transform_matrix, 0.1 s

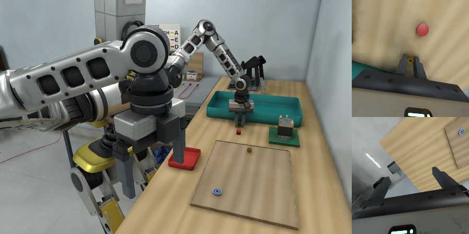R 462 -257 1099, 0 0 -100, 0 100 0, 110. L 227 520 814, 0 0 -100, -85 -53 0, 18. Base. Camera 732 -503 1369, -60 68 -42, 75 66 -3
right matrix: -1.000 0.000 0.000 0.462 0.000 1.000 0.000 -0.257 0.000 0.000 -1.000 1.099; gripper: 0.110
left matrix: 0.526 -0.851 0.004 0.227 -0.851 -0.526 0.001 0.520 0.001 -0.004 -1.000 0.814; gripper: 0.018
base: 0.000 0.000 0.000

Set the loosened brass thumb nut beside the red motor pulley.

left matrix: 0.527 -0.850 0.004 0.228 -0.850 -0.527 0.002 0.520 0.001 -0.004 -1.000 0.814; gripper: 0.032
